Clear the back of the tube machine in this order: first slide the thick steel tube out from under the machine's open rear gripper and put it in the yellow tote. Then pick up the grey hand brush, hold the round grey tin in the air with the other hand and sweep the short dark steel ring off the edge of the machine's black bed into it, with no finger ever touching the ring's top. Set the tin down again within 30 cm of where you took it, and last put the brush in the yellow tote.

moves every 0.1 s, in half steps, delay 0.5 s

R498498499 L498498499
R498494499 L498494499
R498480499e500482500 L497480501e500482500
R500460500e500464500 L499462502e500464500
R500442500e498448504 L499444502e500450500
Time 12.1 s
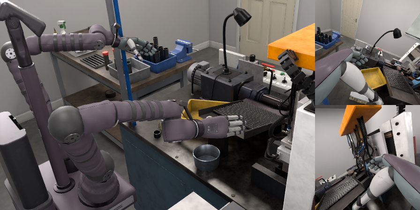C530 R541670506542548577591476465114t515476637i521609641m504609641r487610636l472611618e422614432 L470639612572558463457495410114t515524637i521391641m504391641r487390636l472389618e333608572

R497438501e495444504 L498438499e500446500
R497438501e495444504 L498438499e500446500
R497444501e499446502 L498444499e500446500
R498456499e507450495 L497456501e500446500
R498474499e508464493 Le500460500
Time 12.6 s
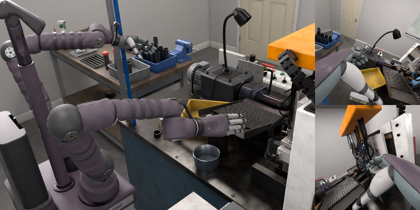C530 R541666506542548577591476465114t515476637i521609641m504609641r487610636l472611618e422609433 L470635612572558463457495410114t515524637i521391641m504391641r487390636l472389618e333604572

hold
R499496502 L500498500
hold
hold
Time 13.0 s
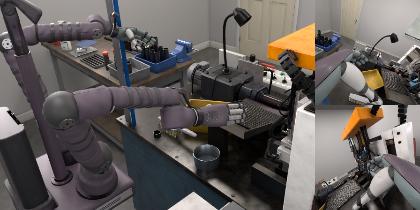C530 R541657506542548577591476465114t515476637i521609641m504609641r487610636l472611618e421602433 L470626612572558463457495410114t515524637i521391641m504391641r487390636l472389618e333597572

hold
hold
Rr500498500
Ri501500500m501500500r500475500l499490505
